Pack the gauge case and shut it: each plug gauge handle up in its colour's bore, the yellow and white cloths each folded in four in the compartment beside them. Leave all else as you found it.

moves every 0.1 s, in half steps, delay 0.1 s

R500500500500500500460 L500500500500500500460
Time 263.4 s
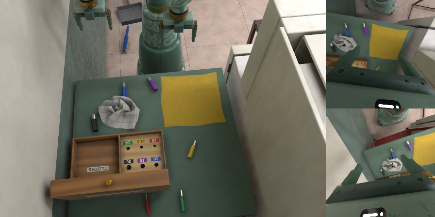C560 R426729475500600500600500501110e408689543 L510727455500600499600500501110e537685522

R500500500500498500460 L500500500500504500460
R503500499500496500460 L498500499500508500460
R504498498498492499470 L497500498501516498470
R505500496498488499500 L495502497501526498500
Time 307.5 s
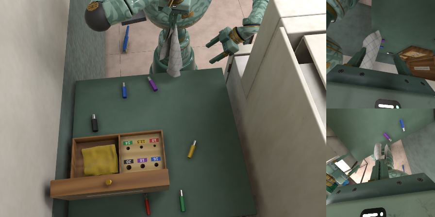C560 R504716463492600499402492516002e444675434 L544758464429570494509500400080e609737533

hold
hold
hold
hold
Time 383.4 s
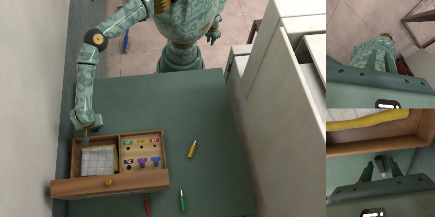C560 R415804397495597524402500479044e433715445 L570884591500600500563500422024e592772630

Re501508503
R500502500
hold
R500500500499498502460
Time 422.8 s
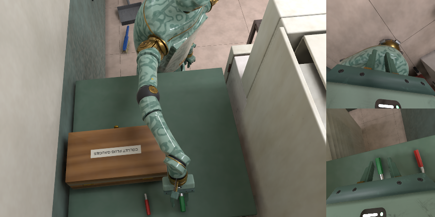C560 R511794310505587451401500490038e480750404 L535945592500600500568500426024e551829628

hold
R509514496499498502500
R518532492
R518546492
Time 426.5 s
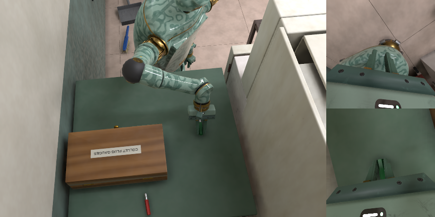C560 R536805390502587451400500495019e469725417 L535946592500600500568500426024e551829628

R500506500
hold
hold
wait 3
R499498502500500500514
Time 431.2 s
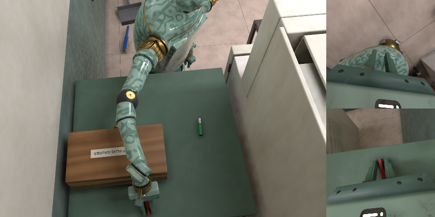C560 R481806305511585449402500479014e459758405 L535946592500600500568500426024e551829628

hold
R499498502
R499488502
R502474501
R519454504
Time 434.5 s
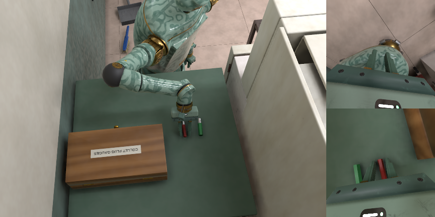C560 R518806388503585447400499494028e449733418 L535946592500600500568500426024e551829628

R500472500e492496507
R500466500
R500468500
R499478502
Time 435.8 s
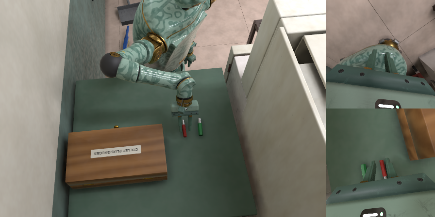C560 R518794389503585447400500494028e448722424 L535941592500600499568499426024e550825629

R500448500e502440520 L503450499e493458512
R499458502501500498500e502448513 L500460500e493464508
R498462499e501452510 L498464499e494466503
R498460499e502452508 L498460499e493464505
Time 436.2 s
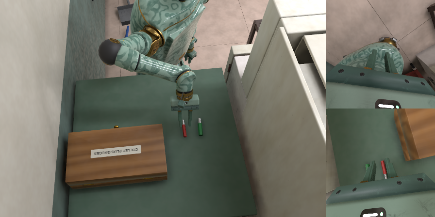C560 R517783389503585447400500494028e449709428 L536931591500600499568499426024e548816631

R499456502e504450509 L500456500e493460508
R499456502e504450509 L500456500e494460506
R500456500e504450509 L500458500e494460506
R500460500e505452507 L499460502e495462504
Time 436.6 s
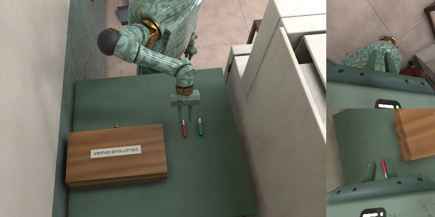C560 R517774389504585447400500494028e450698430 L536922591500600499568499426024e547808633

R500456500e504452509 L499456502e494460506
R500456500e504452509 L499456502e494460506
R499458502e505454507 L499458502e495462504
R500458500e505454507 L499458502e495462504
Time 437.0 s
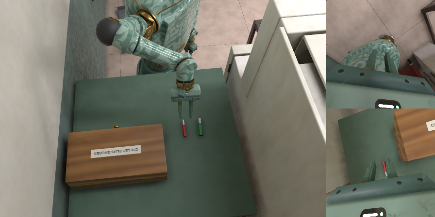C560 R517765389504585447400500494028e451688432 L535912591500600499568499426024e545799634

R500458500e505454507 L499458502e495462504
R500460500e506456506 L497458501e495462504
R500460500e506456506 L499460502e496462502
R500464500500500500500e507456504 L500462500e495464501
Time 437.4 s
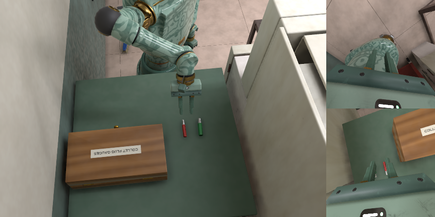C560 R518756389504585447400500494028e452677434 L535903592500600499568500426024e544790635

R501470498e508460502 L500468500e493466496
R501482498e509470501 L497478501e495476497
hold
R500498500502500501500 L499498502502500501500
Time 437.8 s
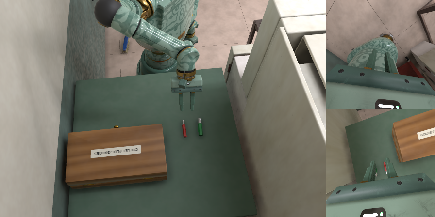C560 R518750389503585447400500494028e454669434 L535897592500600499568499426024e543783635

L500498500
hold
hold
hold
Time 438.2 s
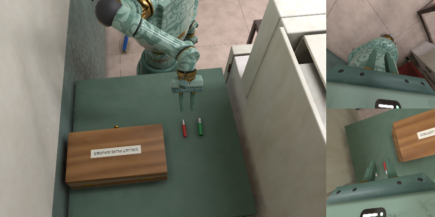C560 R518750388503585448400500494028e454669434 L535897592500600500568500426024e543783635

B504504500
B511510499
B518517498
B523521497
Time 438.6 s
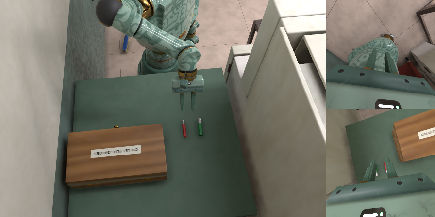C560 R520750389503585448400500494028e457669434 L537896592500600500567500426024e546783635

B523520497
B519517498
B512511499
hold
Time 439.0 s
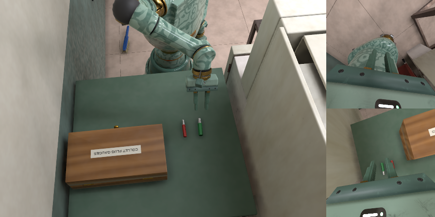C560 R532750389502585448400500495028e468669436 L551897593499600500567501426024e559783635

hold
hold
hold
hold
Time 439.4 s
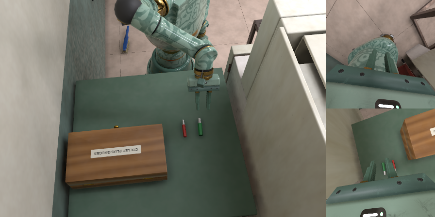C560 R533750389503585448400500495028e470669436 L552896593500600500567500426024e561783635

hold
hold
R486502496500500500517e479514492
R470506492498500499500e453530485
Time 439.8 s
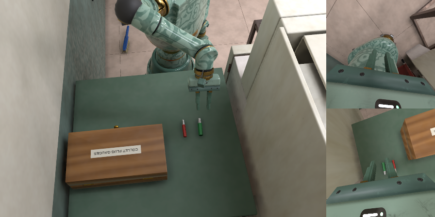C560 R533750389503585448400500495028e470669436 L552897593500600500567500426024e561783635

R440510484496500500500e428536489
R417514480496498500500
R405518477496498500500
R399520474496498500500
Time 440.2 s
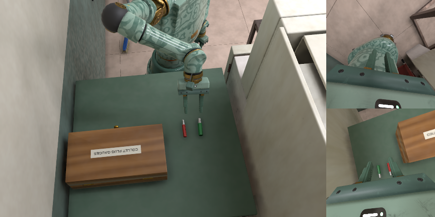C560 R521752386503584446400500494045e455677434 L552896593500600500567500426024e561783635

R399522474495498501500
R399522479495500501500
R399524488495500501500
R400530498495500501500
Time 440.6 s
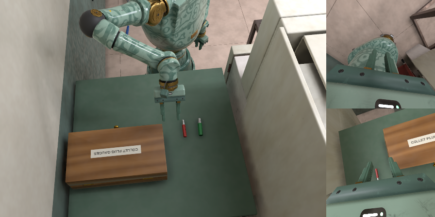C560 R499756381505582443400501493045e435686440 L552896593500600500567500426024e561783635

R402536513495500501500
R404540526
R407544534497500501500
R407544537495498501500
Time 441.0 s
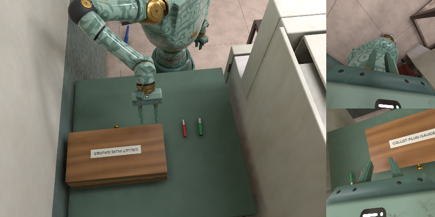C560 R478764383505580440400500492045e425684452 L552896593500600500567500426024e561783635

R407544537e457514563
R409546538496500500500e460520562
R413544535496500500500
R421540533497500501500
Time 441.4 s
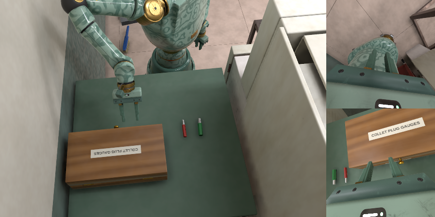C560 R458774391506578437400500491045e416686466 L552897593500600500567500426024e561783635

R440530523
R461518515
R483508506500500500500
hold
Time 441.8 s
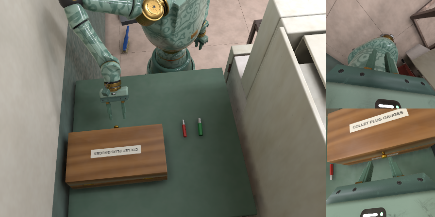C560 R445781397506577436400500491045e411689475 L552896593500600500567500426024e561783635

hold
hold
hold
R497500498
R492504493
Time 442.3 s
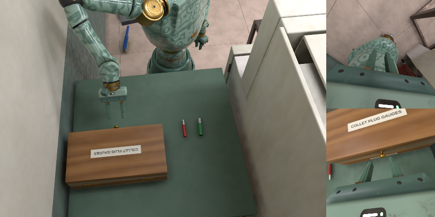C560 R444781397506577436400500490045e411690475 L552897593500600500567500426024e561783635

R493516484499500502500
R496528475
R501532470
R503530474
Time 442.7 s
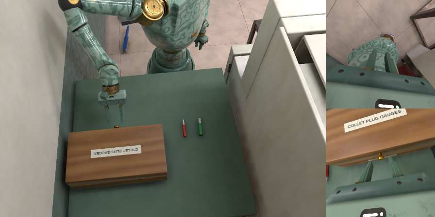C560 R443784394506576436400500490045e411693472 L552897593500600500567500426024e561783635

R503518483
R501510491
hold
hold
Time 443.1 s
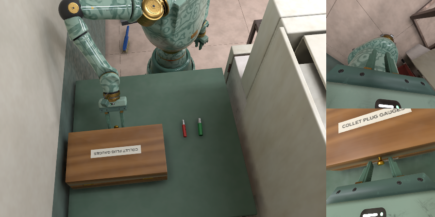C560 R443789390506576436400500490045e410697467 L552896593500600500567500426024e561783635

R502498501500500500460
R502498501500500500460
R500500500500500500470
hold
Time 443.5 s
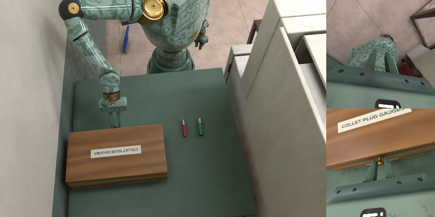C560 R443789390506576436400499491019e410697467 L552896593500600500567500426024e561783635

hold
hold
R501494498498500499500e496504507
R501488498e494502510
R501472494495500497500e496494514
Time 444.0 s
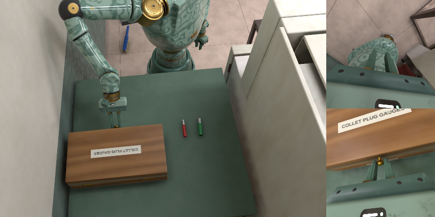C560 R443789390506576436400500491019e410698467 L552896593500600500567500426024e561783635

R501458491490500497500
R502444485487500499500
R501432478484500500500
R503420467480500498500
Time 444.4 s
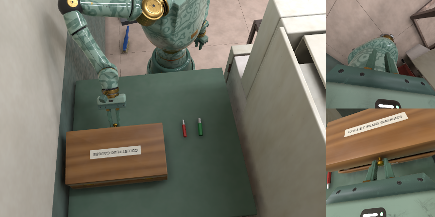C560 R444779387507572431400500491020e410695471 L552897593500600500567500426024e561783635

R504410456477500496500
R504410445476502498500e500496512
R505416438476502498500e500504500
R506422430476500498500e499510486
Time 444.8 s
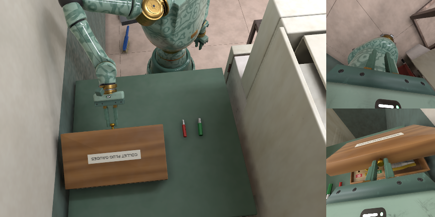C560 R445761378507560420400500491020e411691475 L552897593500600500567500426024e561783635

R507430423478500499500e499516474
R508438419478500499500
R508444414476500498500
R509452408476500498500
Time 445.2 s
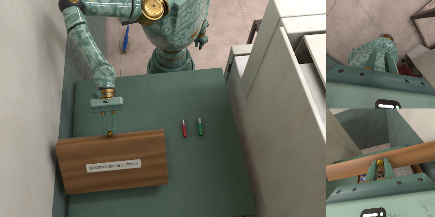C560 R446746361508546412400500491020e411693469 L552897593500600500567500426024e561783635

R510460407477500496500
R511470405477500496500
R511478405476500498500
R510486411478500499500
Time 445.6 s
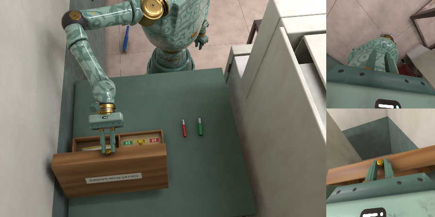C560 R448739340509531405400501490020e413702457 L552896593500600500567500426024e561783635

R509492420480502498500
R508494431482502499500
R507496444484500500500
R506494462487500499500
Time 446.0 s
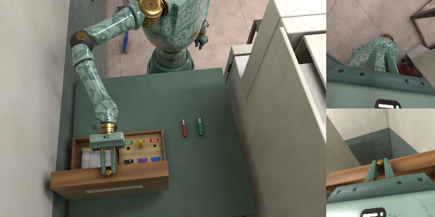C560 R450740322509519402400500491020e419715444 L552896593500600500567500426024e561783635

R503492474
R503490483492500498500
R502492489493500500518
R503490495
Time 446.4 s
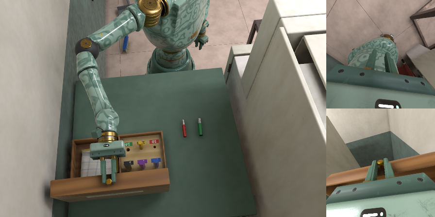C560 R450741317510514402401501490020e423719438 L552896593500600500567500426024e561783635

hold
hold
R501504503
R498502511e492510507
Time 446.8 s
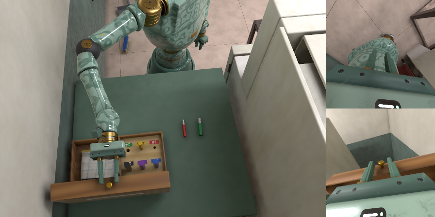C560 R450740316510513401400500490038e424720438 L552897593500600500567500426024e561783635

R498498524e483506518
R494494543
R492492553
R495494545
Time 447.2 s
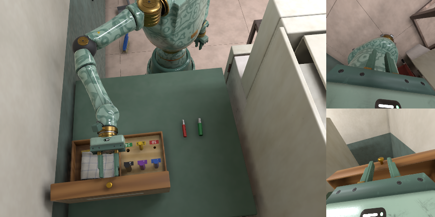C560 R450739323510513401400500490038e420720442 L552897593500600500567500426024e561783635

R498496531
R500500516
hold
hold
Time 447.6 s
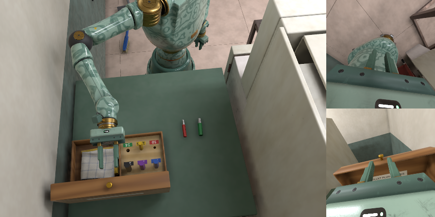C560 R449739329510513401400500490038e416719448 L552897593500600500567500426024e561783635

hold
R509502505504502500500
R518510513512502500500
R535520523522500501500
R548526532531500502500
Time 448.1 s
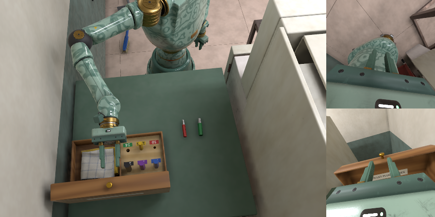C560 R451740330509517402400500491038e416717447 L552896593500600500567500426024e561783635

R559532541536500502500
R562534545537500503500
R564536546539500504500
R564534546540500502500
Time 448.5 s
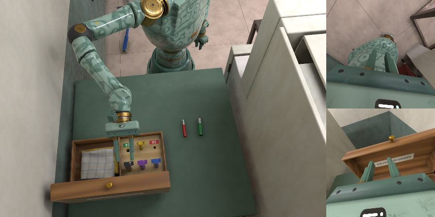C560 R463746338508540409400501492038e419708446 L552897593500600500567500426024e561783635

R564534546540500502500
R565532547540500502500
R564532549540500502500
R563530548540500502500
